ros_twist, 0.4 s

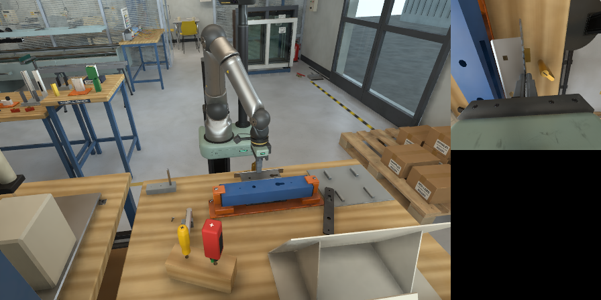R 418 131 73, 6 0 -100, -100 -1 -6, 3. Base. Camera 1236 -80 716, -83 8 -54, 12 99 -4

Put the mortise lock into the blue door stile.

twist: {linear: {x: 0.026, y: -0.001, z: 0.004}, angular: {x: -0.01, y: 0.03, z: 0.00}}
gripper: {position: 0.000}
cmd_vel: {linear: {x: 0.000, y: 0.000}, angular: {z: 0.000}}
